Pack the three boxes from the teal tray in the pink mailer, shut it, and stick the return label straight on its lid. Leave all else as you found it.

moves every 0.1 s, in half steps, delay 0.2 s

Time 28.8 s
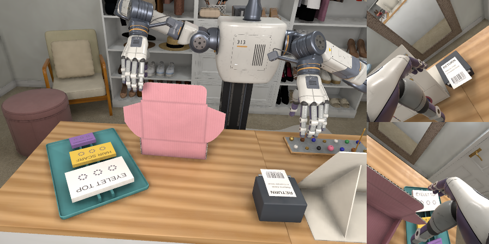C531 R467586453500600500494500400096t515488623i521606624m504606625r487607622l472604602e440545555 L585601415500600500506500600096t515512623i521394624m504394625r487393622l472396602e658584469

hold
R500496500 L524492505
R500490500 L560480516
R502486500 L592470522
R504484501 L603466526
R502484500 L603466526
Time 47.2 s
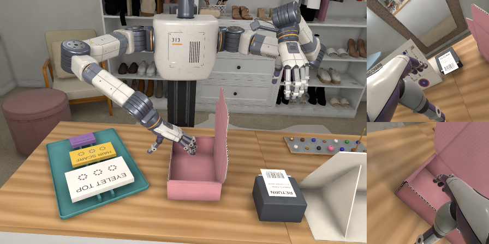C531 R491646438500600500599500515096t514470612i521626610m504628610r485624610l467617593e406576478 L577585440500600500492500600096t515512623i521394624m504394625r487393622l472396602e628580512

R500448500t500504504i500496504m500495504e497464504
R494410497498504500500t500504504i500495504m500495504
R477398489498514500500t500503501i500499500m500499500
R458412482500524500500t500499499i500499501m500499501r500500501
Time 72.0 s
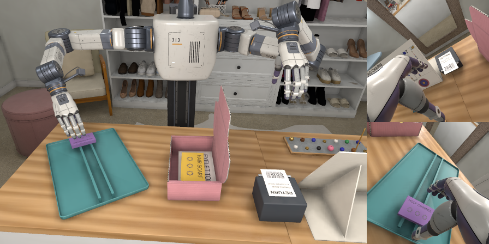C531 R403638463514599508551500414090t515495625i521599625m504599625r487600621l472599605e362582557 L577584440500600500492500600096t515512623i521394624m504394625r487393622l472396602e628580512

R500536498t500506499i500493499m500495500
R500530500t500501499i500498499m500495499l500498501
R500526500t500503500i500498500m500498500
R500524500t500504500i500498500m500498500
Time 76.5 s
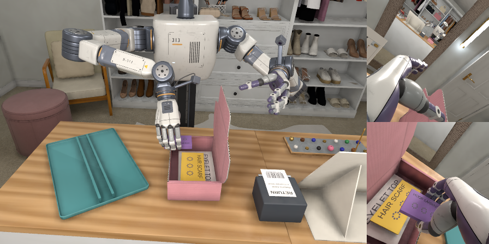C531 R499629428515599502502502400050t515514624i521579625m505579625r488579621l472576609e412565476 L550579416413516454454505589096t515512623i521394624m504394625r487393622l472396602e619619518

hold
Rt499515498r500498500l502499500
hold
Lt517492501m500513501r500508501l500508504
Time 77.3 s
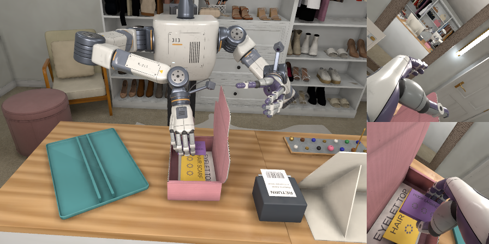C531 R508631425515599501499501400050t515514624i521579625m505579625r488579622l474576609e421566473 L548579414413504451451502587089t528505624i521397625m504404626r487401623l471403606e613626517

Lt503492499i500515501m499508502r500513500l499513503
Lt504497499i499515500m500509501r501511500l499513502
Lt506499498i499515499m500510500r501510500l500513501
Lt508500498i499514498m501510500r501510500l501510500
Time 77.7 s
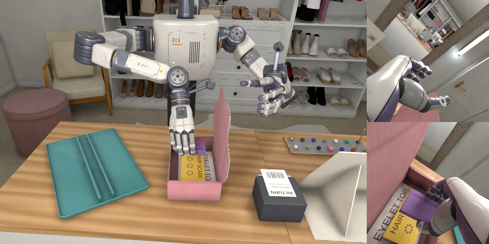C531 R507631425515599501499501400050t515514624i521579625m505579625r488579622l473577609e421566473 L548579414413504451451502587059t537490624i523418629m502415628r484420624l467419612e613626517

Lt508500498i499512498m501510499r501510499l502508500
Lt509500498i499510498m501510499r502510499l503505499
Lt509499498i499509499m500510499r502510498l502504499
Lt509499498i499507499m500510499r501509498
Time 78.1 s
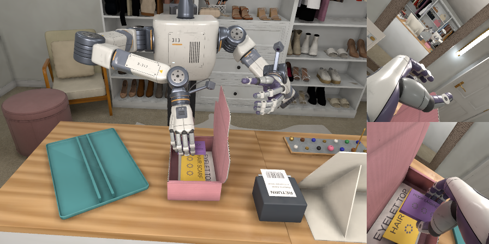C531 R507631425515599501499501400050t515514624i521579625m505579625r488579622l473577609e421566473 L548579414413504451451502587044t544489622i522434627m503426629r485431624l467433612e613626517

R500506500 Lt508499497m500510498l502504499
R500536500 Lt508499496m501509497l502504499
R498568500498502500500 Lt508499496m501505498l502503499
R498572500 Lt508499497l501502499
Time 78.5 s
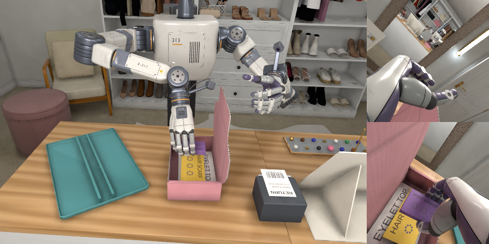C531 R507631425515599501499501400050t515514624i521579625m505579625r488579622l473577609e421566473 L548579414413504451451502587032t555488619i521445626m503439627r487443622l470438611e613626517

R500556500 Lt508499496m500501500l501502499
R502538500e506520497 Lt508499496
R502530502e508510497 Lt508499496
R502518500e504506499 Lt507499496
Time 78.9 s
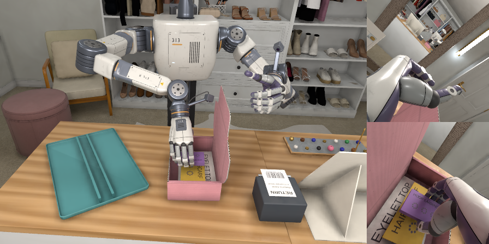C531 R507643425515599500498500400050t515514624i521579625m505579625r488579622l473577609e422573472 L548579414413505451451502587026t567487614i521446626m504445625r487445621l472442610e613626517

Lt507498495
Lt507498495
Lt507498495
Lt507498495
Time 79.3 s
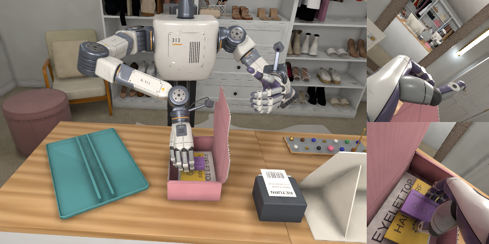C531 R508648425515599500499500400050t515514624i521579625m505579625r488579622l473577609e423575471 L548579414413505451451502587024t577485608i521446626m504446625r487445621l473443610e613626517

Rt500507499i500496500m500499500r500499500 Lt507498495
Rt500501500i500499500m500499500r500499500 Lt506498495
Rt500498500i500502500m500502500r500502500l500502500 Lt506498494
Rt500496500i500504500m500504500r500505500l500505500 Lt506498494
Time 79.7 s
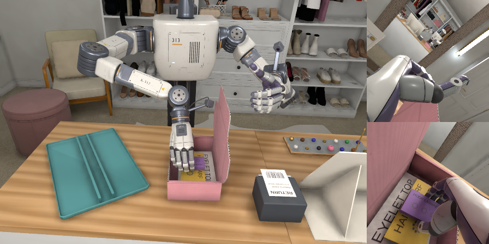C531 R508647425515599500499500400051t515514624i521579625m505580625r488579622l473577609e423575471 L548579414413504451451502587022t586483602i521446626m504446625r487445621l473443610e613626517

Rt500493500i500508500m500509500r500509500l500512500 Lt506498494
Rm500506500r500507500l500511500 Lt506497494
Lt505497494
Rt500499500 Lt505497494
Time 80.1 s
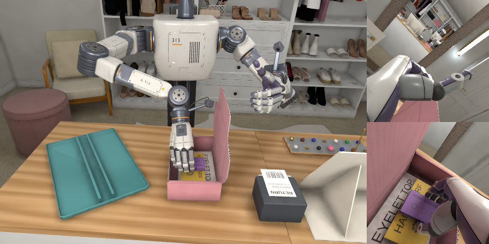C531 R508647425515599500499500400060t515509624i521584625m505584625r487585622l473583609e423575471 L548579414413504451451502587019t594480594i521446626m504446625r487445621l473443610e613626517

Lt505497493
Lt505497493
Lt504497493
Lt504497493
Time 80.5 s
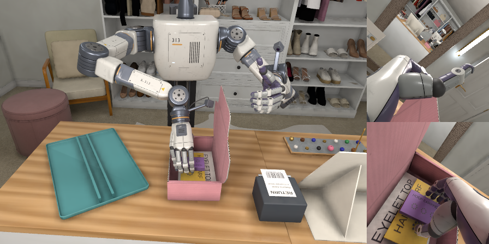C531 R508647425515599500499500400067t515505624i521588625m504587625r487588622l473590609e423575471 L548579414413504451451502587015t601476586i521446626m504446625r487445621l473443610e613626517

Lt504497493
R500496500501500496500t500495500i500506500m500506500r500506500l499505498 L498500500t505496492
R498474500500500484500t500483499i500514500m500518500r500517500l499513494 L492500499t506494488l501500499
R496448501500500472500t500475494i500526494m500523497r500518497l500519489 L484500500t505493486l503499499
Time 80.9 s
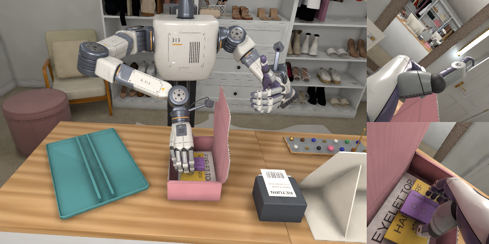C531 R508647425515599500499500400067t515506624i521588625m504587625r487588622l473590609e423575471 L548579414413504451451502587011t606472577i521446626m504446625r487445621l474443610e613626517

R498436502499500464500t500480493i500520493m500518496r500516496 L480498501t504493487l504498500e491502493
R502438502499500462500m500511495r500512495l500509494 L478498501t503494488l504499500e489502492
R510448503499500462500t501496498r500508497l499504497 L480500501t503495489e487504492
R514452504499500462500l499503499 L480502499l504500499e485508492
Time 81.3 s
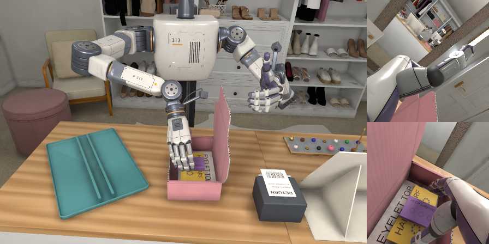C531 R508639425530595499498500400096t515483620i521611621m504610623r487608620l473608599e415575474 L546579414413505451451502587003t613464561i521446626m504446625r487445621l474442609e612626516

R516458504499500462500 L480502499
R516458504499500460500 L480500499
R516460504499500460500t499500499 L480500501
R518460504499500460500e474524517 L480500501
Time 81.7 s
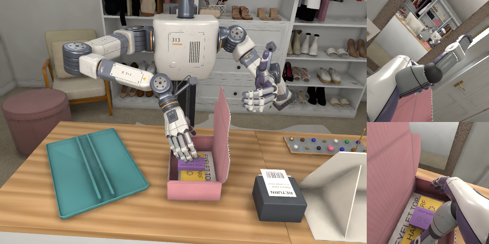C531 R511629426554584499498500400096t516479618i521615619m504615620r487615617l472613596e407577478 L542579414413504451451503587000t616459551i521446626m504446625r487445621l474441609e609627515

R520460505499500462500 L480500501
R520460505499500462500 L480500501
R520462505499500462500t501500500 L482500502
R518460504499500460500 L480500499
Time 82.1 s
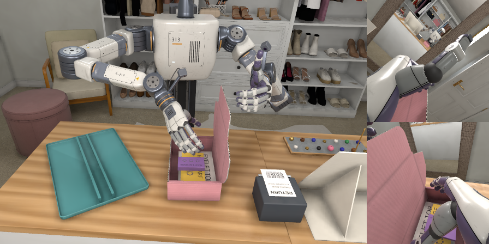C531 R515621427574567498498500400096t515479618i521615619m504615620r487615617l472613596e402582481 L538579414413504451451502587000t616459550i521446626m504446625r487445621l474441609e606628513

R518460502499500462500 L480500499
R520460503499500462500t499499500 L480500499
R522462505499500462500 L480500501
R520466505499500464500 L482500502
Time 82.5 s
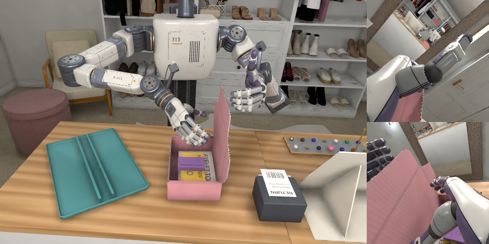C531 R519612428589546498498500400096t516479618i521615619m504615620r487615617l472613596e400591483 L534579414413505451451502587000t616459550i521446626m504446625r487445621l474441609e603630512

R512478502499500474500 L488500500
R504490501
hold
hold
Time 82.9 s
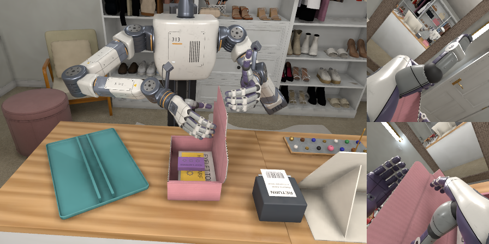C531 R523605428597525498498500400096t515478618i521615619m504615620r487615617l472613596e402602486 L531579414413505451451502587000t616459550i521446626m504446625r487445621l474441609e600631510

hold
R504502501501498496500 L482500502500498500500
R506502501501496490500 L461500503500496498500
R508504501500496488500 L447502503501498494500r501500500e463508477
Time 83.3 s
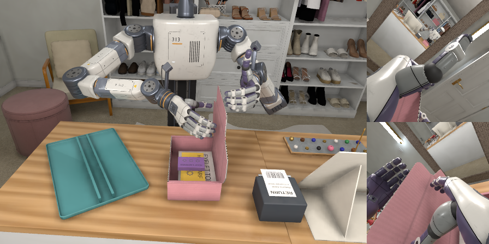C531 R523604428597524498498500400096t515478618i521615619m504615620r487615617l472613596e402603486 L531579414413505451451502587000t616459550i521446626m504446625r487445621l474441609e600631510

R504506499500498488500 L447504501500498488500r501501500e471500476
R504508501499500490500 L449508501500500484500e475494476
R506508501499498490500 L451510502500500484500r501503500e475492478
R506510503501498492500i500498501 L454520500500500482500r500503500
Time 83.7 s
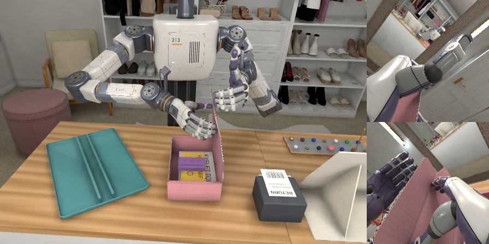C531 R524605428599516500500500400096t515478618i521617618m504615620r487615617l472613596e403608487 L521580415414509449449505586000t616459550i521446626m504446625r488444622l474441609e594632507

R506512501501498492500i500497502 L454528498501500480500l504501499
R508516501501498492500i500496502 L458536496501500480500r499503499l504503499
R508520501501498492500m499500501 L462542497502500482500r498502499l504504499
R508524501501496492500i499496502 L468546496502500482500r498500499l504506498
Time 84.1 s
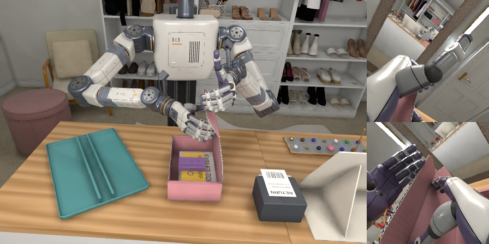C531 R524606429599511499499500400096t515478618i521617618m505616619r487615617l472613596e404613489 L513583415416520449450512586000t616459550i521446626m504446625r488446622l475441609e590630503

R508524501501496492500m499499501 L474548497502500482500r498498499
R508524501501498494500i499497501 L480550499502502482500r499496499
R508522501501498494500m499498501 L486548500502502482500r500498500e506502503
R506516501 L492536499502500488500r501500501l504503498e506500503
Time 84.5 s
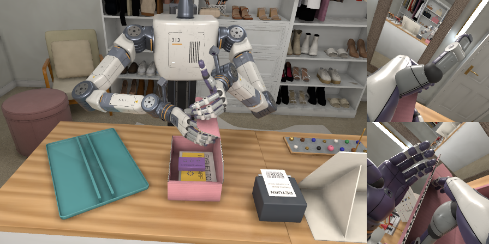C531 R525610429600506500500500400096t515478618i521615619m504617620r487615617l472613596e406620492 L507591415420530449452518586000t616459550i521446626m504446625r486446621l475443609e587631502

Rm499498501 Ll503502498
Ll502501499
Rm499498501 Lr501501500l502499500
Ri499500500 Ll502498501
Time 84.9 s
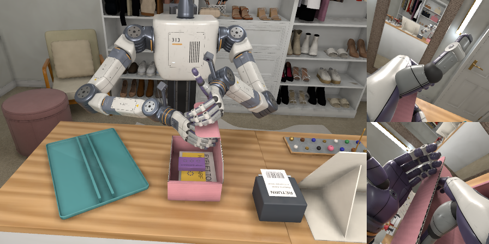C531 R525612428600503500500500400096t515478618i521613620m504616620r487615617l472613596e407624494 L506596415422536449454521586000t616459550i521446626m504446625r487444622l476443608e587631502

R495500505501500504500m499497501 L512486498501500508500l502498501
R476498511505504511500i500501500e466464498 L531452494501500520500l502498501
R469492518506508519500m500499500e456450494 L557428493500500530500
R478488525507512525500i501501499m501501499 L577426496499500536500
R496484534506514529500 L592448492499500536500l503501499
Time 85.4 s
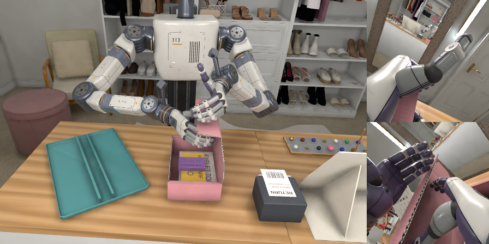C531 R523612429600506499499501400096t515478618i520614619m503614621r487615617l472613596e405622494 L508592414420532449453518586000t616459550i521446626m504446625r488445622l476441609e588630502

R505482537506514531500 L599476483500500532500
R507484537506516531500m500501500 L594508462501502522500e554494531
R507486535508516529500 L571540439501506508500
R507486535508516529500 L549562422502508500500
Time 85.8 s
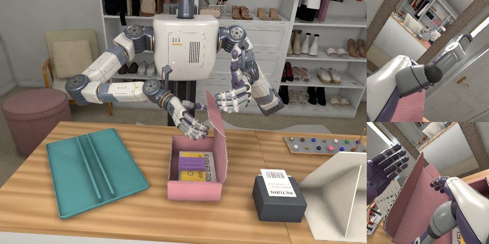C531 R521610436596527489488504401096t515478618i521614619m504615620r487615617l472613596e401613491 L526581412415511449450506586000t616459550i521446626m504446625r488445622l474441609e595630506

R507484535508514531500 L539572418501508496500
R507484535506516531500e540458457 L535574418501506496500
R507484535506516531500 L533576422501506496500
R509484536508516529500 L517586432501504496500
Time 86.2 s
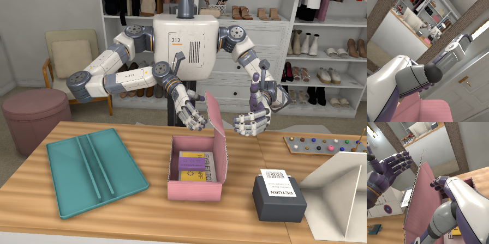C531 R521608442587546481476505403096t515478618i521614618m504616620r487615617l472613596e405607485 L536592398412511454454505589000t616459550i521446626m504446625r488445622l474441609e603626507

R509484536508516529500 L495594449
R506488529507512525500 L478582469
L481546487
R501498504
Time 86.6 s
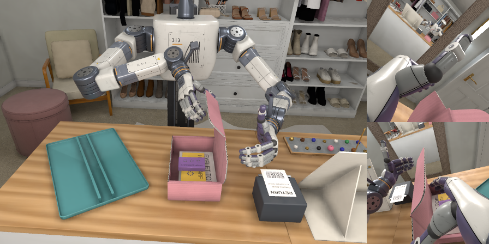C531 R522605449574563474464504407096t515478618i521614618m504616620r487615617l472613596e416599477 L538609386411512456457506590000t616459550i521446626m504446625r488445622l474441609e604620503

R502500502500500500500
R502498500
R502502498
R515512494500502502500 L496500499502502502500
